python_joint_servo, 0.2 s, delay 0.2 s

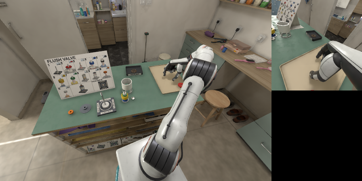R joints 54 47 62 10 102 -111, 545 -397 61, -13 34 -93, 92 40 2, 43, tips 21 22 177, 21 111 178, 9 62 105, -14 57 94, -30 56 84. Torso joints 462. Camera 15 125 647, 62 -24 -75, -37 -93 0
arm.servo_j([0.943, 0.813, 1.080, 0.173, 1.785, -1.939])
arm.gripper.move(0.043)
arm.move_thumb(0.021, 0.022, 0.177)
arm.move_index(0.021, 0.111, 0.178)
arm.move_middle(0.009, 0.062, 0.105)
arm.move_ring(-0.014, 0.057, 0.094)
arm.move_little(-0.030, 0.056, 0.084)
torso.move(0.462)

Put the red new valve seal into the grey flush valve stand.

arm.servo_j([1.065, 0.896, 0.945, 0.029, 1.967, -2.086])
arm.move_middle(0.009, 0.061, 0.105)
